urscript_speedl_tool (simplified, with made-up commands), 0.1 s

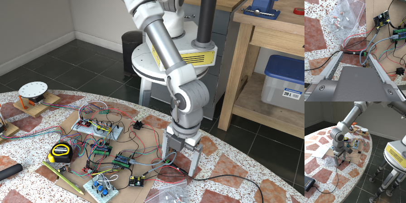R 78 596 480, -5 100 3, -81 -6 59, 78. Camera 625, 0 62 79, 100 -1 0

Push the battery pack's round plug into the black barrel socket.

speedl(in_tool([-0.001, -0.004, 0.020, 0.00, 0.00, 0.00]), a=5)
rq_move(6)
